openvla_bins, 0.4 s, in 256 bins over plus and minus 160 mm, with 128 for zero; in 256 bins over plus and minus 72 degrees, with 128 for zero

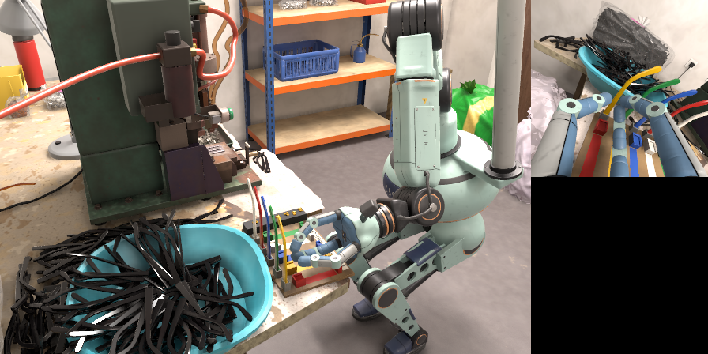R 60 133 813, -91 32 -27, -39 -45 80, 11, tips 0 -21 146, 9 5 147, -9 5 147. Base. Camera 593, -3 -87 -49

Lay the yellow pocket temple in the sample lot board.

122 130 128 128 128 128 21 128 128 128 128 128 128 128 128 128 128 128 128
